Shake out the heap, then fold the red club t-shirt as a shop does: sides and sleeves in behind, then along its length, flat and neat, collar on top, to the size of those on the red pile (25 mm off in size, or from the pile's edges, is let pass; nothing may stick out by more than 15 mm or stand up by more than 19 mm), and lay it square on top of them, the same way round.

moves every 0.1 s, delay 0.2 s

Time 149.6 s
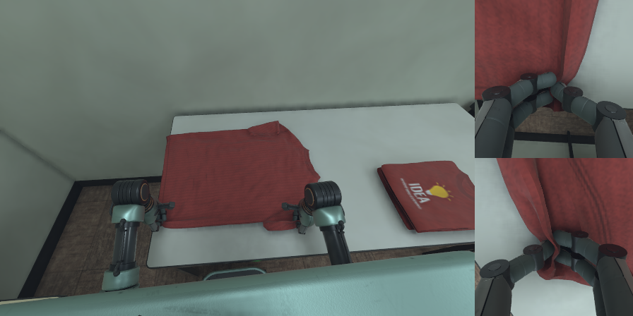C553 R557672305500600500515500599000t500493643i512507643m488507644e567627228 L431672308500600500509500400000t500505642i512494644m488493644e436629230 E494554

R500493501501499499500m500482491 L500496501
R500491501501499499500 L500494500
R500490501502499500500 L499493500i500517491m500519490
R500491500 L499493500
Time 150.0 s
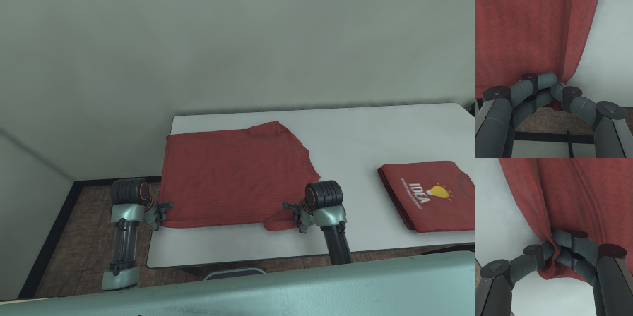C553 R557670305500600501514499599000t500493643i512506644m488507644e567627227 L431671307500600500510500400000t500504642i512495644m488493645e436629230 E494554

R500492500501499500500 L500494500
R500492500501499500500 L500494500
R500491500502499500500 L500494500
R500491500 L500494500
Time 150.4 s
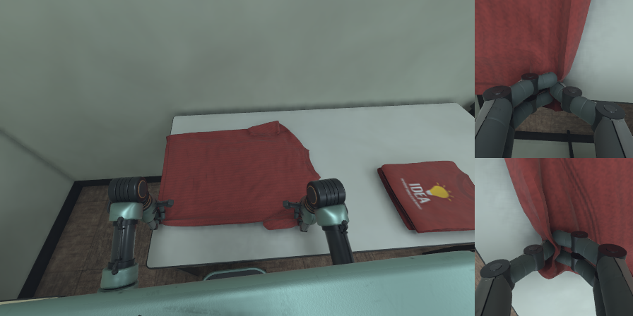C553 R557666306500600503513497599000t500494643i512506644m488507644e568627228 L431668308500600500510500400000t500504642i512495644m488493645e436629231 E494554

R500491500 L500493500
R500492501501499500500 L500494500
R500495500 L500496500
hold
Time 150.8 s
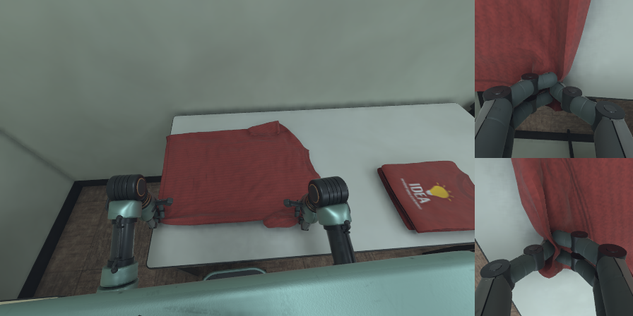C553 R557663306500600505512495599000t500494643i512506644m488507644e568627228 L431666308500600500510500400000t500504642i512495644m488493645e436629232 E494554

hold
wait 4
R501500500
hold
hold
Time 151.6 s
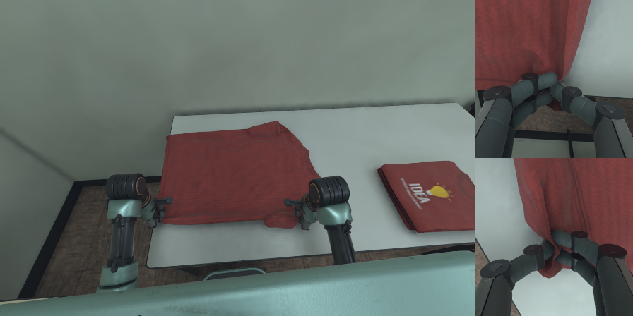C553 R557662306500600505511495599000t500494643i512506644m488507644e568627228 L431666308500600500510500400000t500504642i512495644m488493645e436629232 E494554

hold
hold
R499495504502499500500 L499497501501500500500
R499490510503498500500 L499495504502500500500
R499488513504498500500 L498494506502500500500
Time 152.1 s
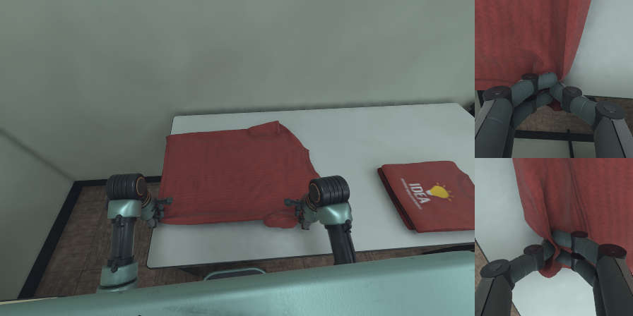C553 R558662307500600505511495599000t500494643i512506644m488507644e568627228 L431666308500600500510500400000t500504642i512495644m488493645e436629232 E494554

R499488514504497500500 L498494507502500500500
R499488514504497500500 L499493506502499500500
R499488514504497500500 L499493505502499500500
R499488513504497500500 L499494505502500500500
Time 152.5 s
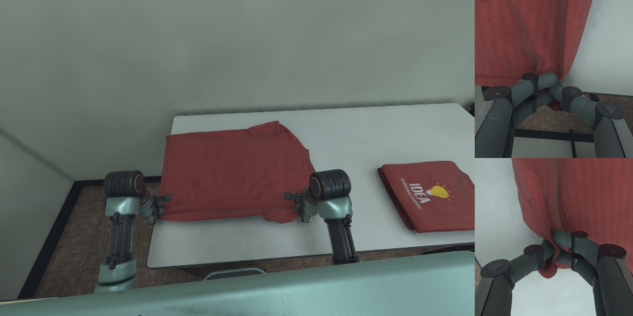C553 R557658312500599510507490599000t500494643i512506644m488507644e568628232 L430663311500600503510503401000t500504642i512495644m488493645e435629234 E494554

R499489513504497500500 L499494506502500501500
R498491514503497500500 L499495507
R498494514501497500500 L499496507500500500500
R498496515500497500500 L499498507
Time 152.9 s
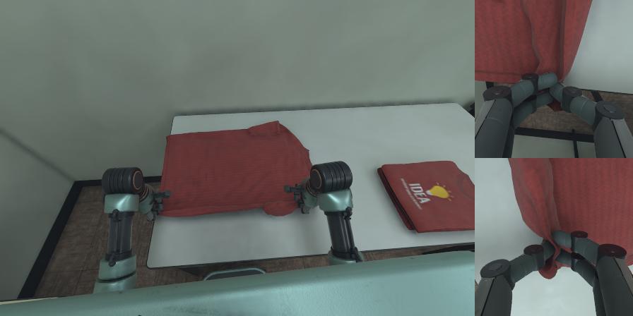C553 R557654318499599515504485599000t500494643i512506644m488507644e568629237 L430661313500600505510505401000t500504642i512495644m488493645e435629236 E494554

R499496515501497500500 L499498507
R499495514501497500500 L499497507
R499495513501496499500 L499497506
R498495514501496499500 L499497506499500500500
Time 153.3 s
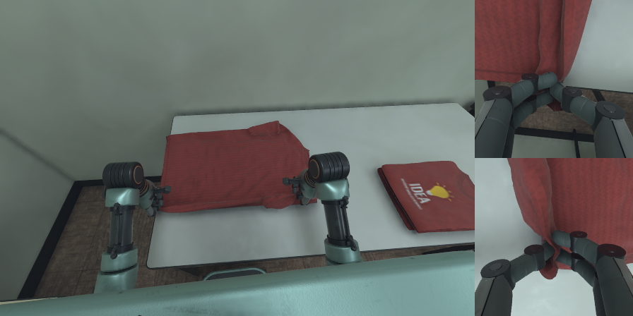C553 R556652325499599517499483599000t500494642i512505643m488507644e567629244 L430660317500600505510505401000t500504642i512495644m488493645e435629239 E494554

R498496515501497499500 L499497507
R499496515500497500500 L499497507
R499496514500497500500 L499498507
R499499515499496499500 L499499507500500500500
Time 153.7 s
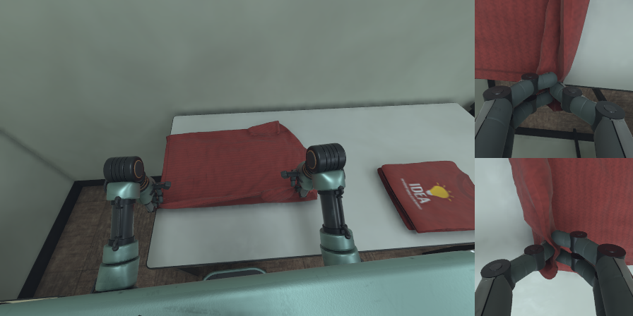C553 R555650331499598517494483598000t500494642i512505643m488507644e565629250 L429659320500600504510504401000t500504642i512495644m488493645e434629243 E494554

R498502517498496499500 L499500507499500500500
R498504518496497499500 L499501507
R498504518496497499500 L499501507499500500500
R498504517496496499500 L499501507499500500500
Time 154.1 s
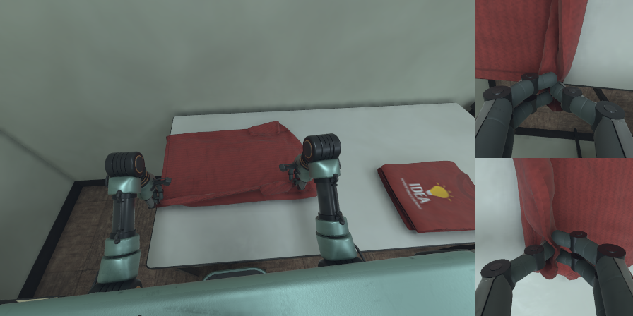C553 R555650337499599515489485598000t500494642i512505643m488507644e564628258 L429659323500600503510503401000t500504642i512495643m488493645e434628247 E494554

R498504518496496500500 L499501507499500500500
R498504518496496500500 L500502507499500500500
R499505517496497499500 L500501507499500500500
R499507515496497499500 L500502506498500500500
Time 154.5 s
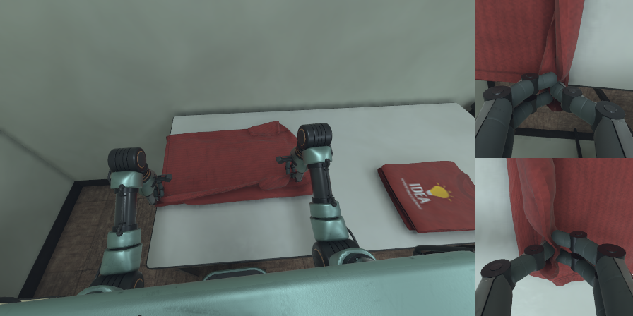C553 R554653345499600509484491598000t500494642i512505643m488507644e562626267 L429660326500600501510501401000t500504642i512495643m488493645e434627250 E494554

R499509513495497499500 L499503505497500499500
R499509511494498499500 L499503505497500499500
R499509511494498500500 L499503504497500500500
R498510511494498500500 L500504505497500500500
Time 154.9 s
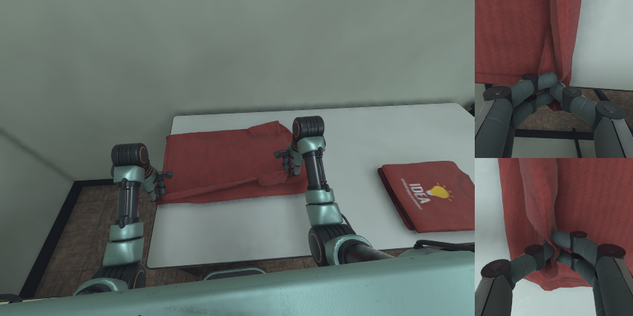C553 R553656352500600501479500598000t500494642i512505643m488507644e560623275 L428662329501600497510497401000t500504642i512495643m488493645e435626254 E494554

R499510512494497500500 L500504505496500500500
R499510512494497499500 L499503505496500500500
R499509510494498499500 L499503504497500500500
R499505506
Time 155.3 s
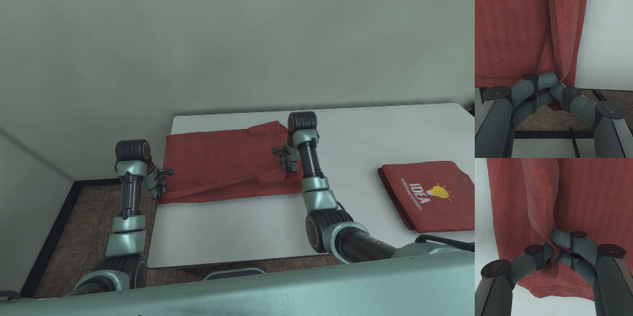C553 R553660356501600492476508597000t500494642i512505643m488507644e559620283 L428663331501600493510493401000t500504642i512495643m488493645e435625259 E494554

L500500500
L500499499500500500500
hold
hold
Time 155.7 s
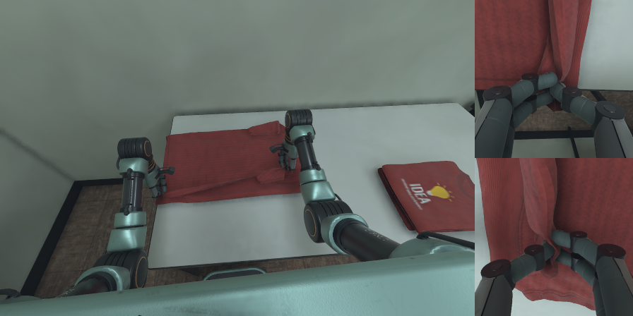C553 R553663359502599487475513596000t500494642i512505643m488507644e558617288 L428665332501600490510490401000t500504642i512495643m488493645e435624261 E494554

hold
hold
hold
R500501501499500500500 L500500499
R499503504498500500500 L500502500
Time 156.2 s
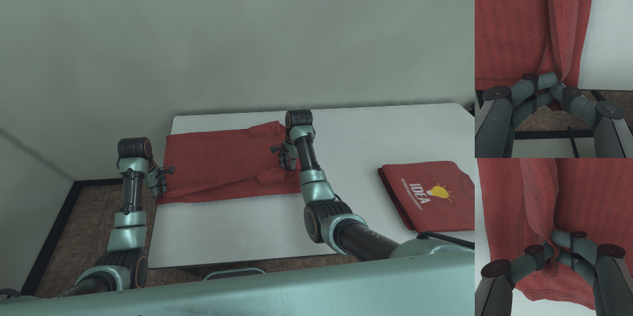C553 R553663359502599487475513596000t500494642i512505643m488507644e558617288 L428665332501599490510490401000t500504642i512495643m488493645e435624261 E494554

R499505506498501500500 L499503501
R499505506498501500500 L499503502
R499504505498501500500 L500503502
R499503505499501500500 L500502501
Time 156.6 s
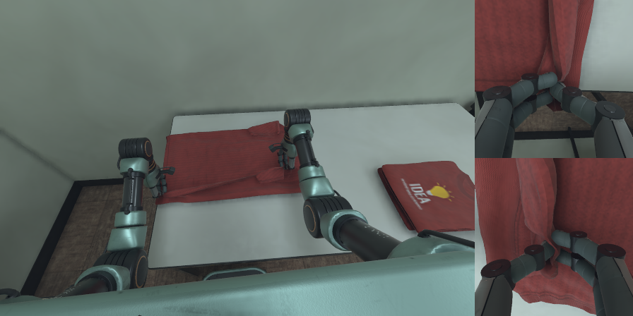C553 R552665361501599484475516596000t500494642i512505643m488507644e558615290 L428666333501599490510490401000t500504642i512495643m488493645e435624261 E494554

R500502503499501500500
hold
hold
hold
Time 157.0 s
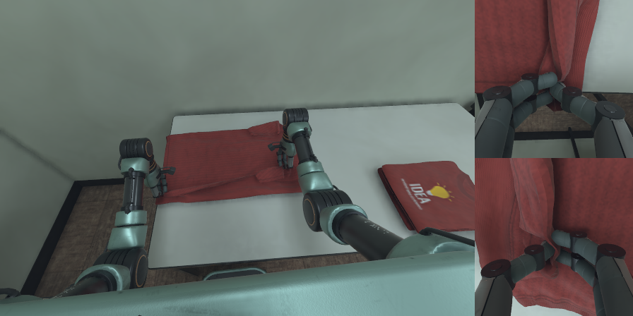C553 R552667363501598482477518596000t500494642i512505643m488507644e558613294 L428667334501599490510490401000t500504642i512495643m488493645e435624262 E494554

hold
Rt500521487i500486493m500483492 Lt500480487i500515492m500518491
Rt500509495i500496498m500494497 Lt500492494i500504497m500507496
Rt500491501i500510502m500508501 Lt500510501i500489502m500492501
Rt500482503i500517503m500516502 Lt500519503i500482503m500485502
Rt500480503i500518503m500517502 Lt500521504i500481504m500483503
Rt500487503i500512502m500512502 Lt500514503i500488502m500488502
Rt500495501i500505501m500504501 Lt500505501i500495501m500495501
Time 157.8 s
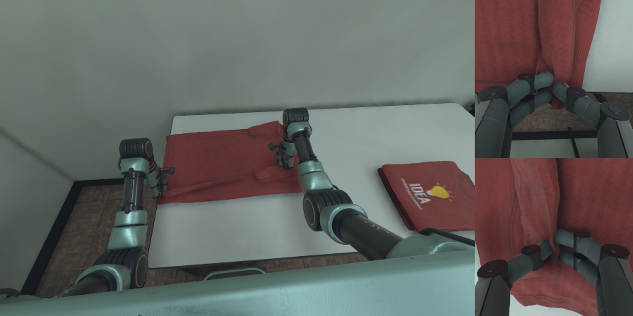C553 R552666363501598482477518596008t500488643i512512645m488513645e558613294 L428667334501599490510490401007t500512643i512488645m488487645e435624262 E494554

Ri500501500 Li500499500m500499500
Rt500501500
R499497499 L501498499499500499500
R499494498502501499500t500499500i500502500m500502500 L501496499500500499500t500501500i500499500m500498500
R500491499504502499500 L500493500502500500500
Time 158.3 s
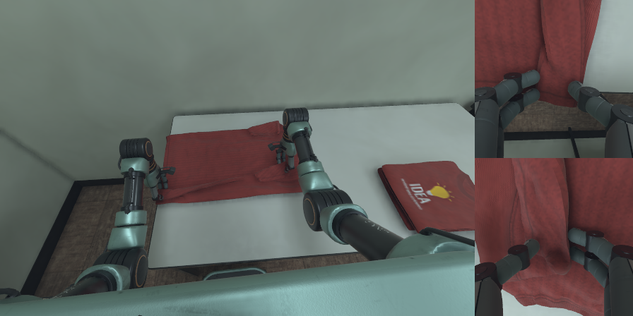C553 R552666363501598482477518596031t500475646i512523647m488523647e558613294 L428667334501599490510490401031t500525646i512476647m488477647e435624262 E494554

R500489498505502500500t500496500i500503500m500503500 L500491499504500501500t500503500i500497500m500497500
R501488498506502501500t500497500 L500490499505500501500
R501488498506503501500t500496500i500503500m500503500 L501491499505500500500t500504500i500496500m500497500
R500488499506503500500i500503500m500503500 L500491499505500500500
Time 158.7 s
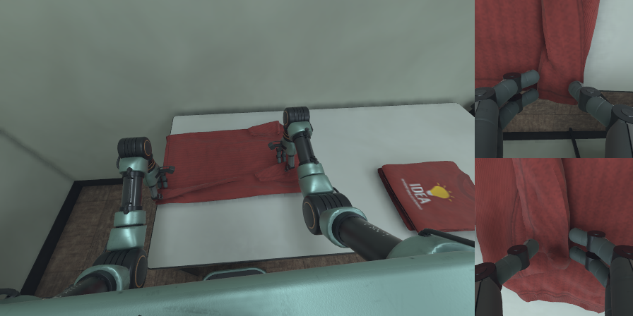C553 R552664363502599486478514597033t500475646i512525647m488525647e558614291 L428665334501600491510491401033t500525646i512476647m488475647e435624261 E494554

R499488499506502500500t500496500i500504500m500504500 L500491500505500500500t500504500i500496500m500496500
R499488499506502500500 L500491500505500501500
R501490499505502501500 L500492499504500501500
R501494499
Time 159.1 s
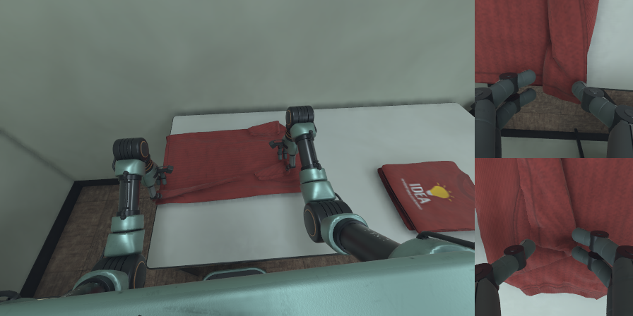C553 R552660363501600494482506598041t500470646i512528647m488528647e558617288 L428661334501600498510498401040t500529646i512472647m488472647e434625258 E494554

R501498499501500500500
hold
hold
hold
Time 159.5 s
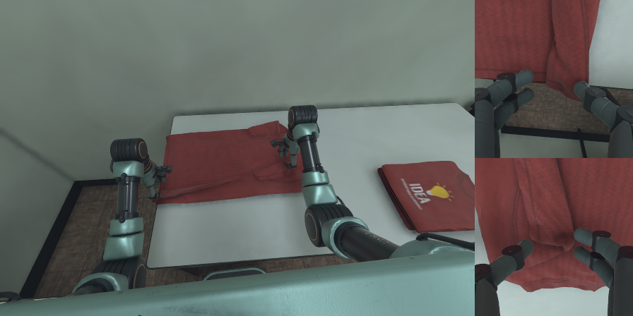C553 R552656363500600500484500599045t500468646i512530647m488530647e559618286 L428659334500600503510503401045t500531646i512470647m488470647e434626257 E494554

hold
R497499494507498502500t500497500i500503500m500503500 L504497496507500500500t500503500i500497500m500497500
R495499489513496503500i500504500m500504500 L508496493513500501500
R495498485516494504500t500494500i500506500m500506500 L510495490515500502500t500506500i500494500m500494500
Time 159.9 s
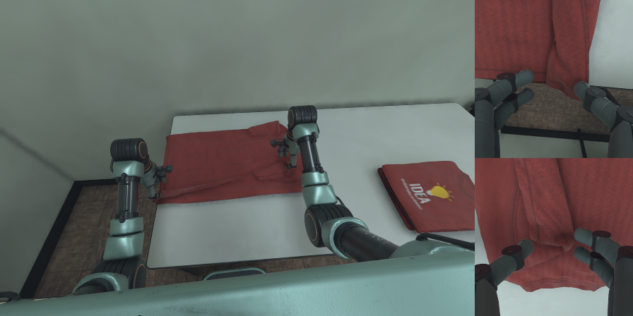C553 R552656363500600501483499599046t500468646i512530647m488530647e559618286 L428659334500600503510503401045t500531646i512470647m488470647e434626257 E494554

R495497486516494504500t500497500i500503500m500503500 L510494490515500502500t500503500i500497500m500497500
R495499487516494504500t500494500i500506500m500506500 L509495492516500502500t500507500i500493500m500493500
R495500488515494505500t500497500i500504500m500504500 L509496493516500502500t500503500i500497500m500497500
R495499488515494505500t500493500i500507500m500507500 L509497493515500502500t500507500i500493500m500493500
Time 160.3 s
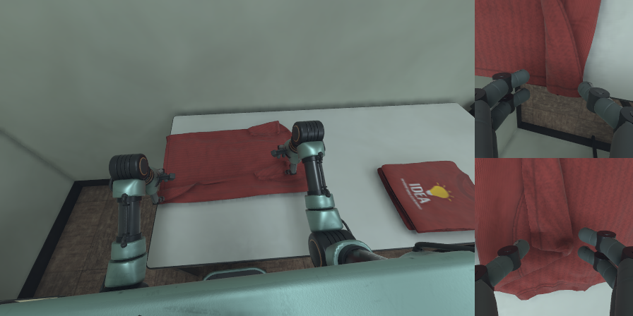C553 R549656359494597523476476594055t500463646i512535647m488535647e560625272 L432657332498597525510525404054t500536646i512465647m488465647e439629245 E494554

R495499488515494504500 L509497492514500501500
R496504492510497502500 L506501495509500501500
R498510497 L501506499
R498513501 L499510502
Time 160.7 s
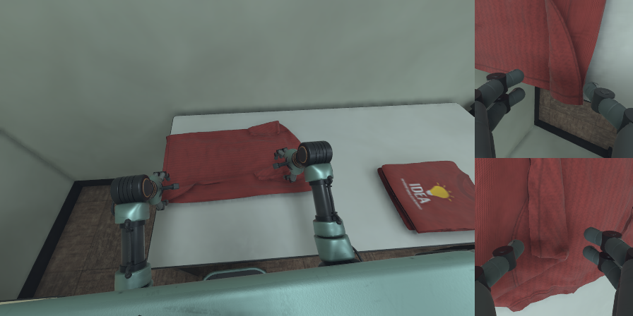C553 R547656354486590542471456585068t500457646i512542647m488542647e563629256 L435656329496590544509544411067t500543646i512459647m488459647e446629230 E494554

R498513501 L499510503
R499512500 L500509501
R499511499 L500508501
R498507503 L500506505
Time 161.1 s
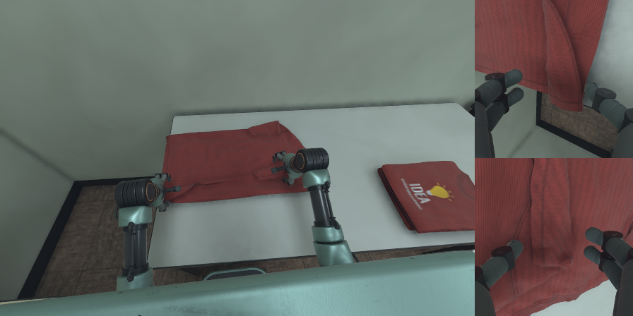C553 R546661354486589543471455584070t500456646i512542647m488542647e563629253 L435660330495589545509545411069t500544646i512458647m488458647e447629228 E494554

R496503508 L499503511
R495501511 L498502514
R495500511 L498502513
R496499510 L499502513
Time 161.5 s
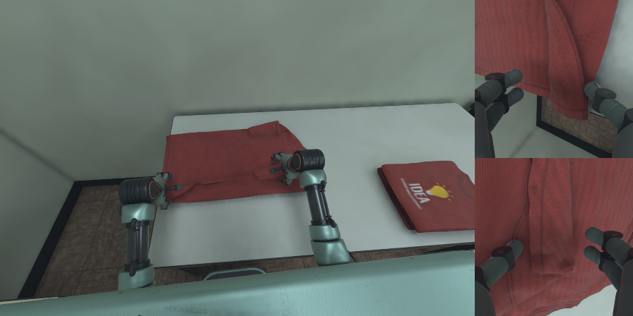C553 R545664357486589543471455584070t500456646i512542647m488542647e562629254 L435663334495589545509545411069t500544646i512458647m488458647e447629230 E494554

R496499510 L499502512
R496500511 L499501511
R495500512 L499500509
R495499513 L499500508
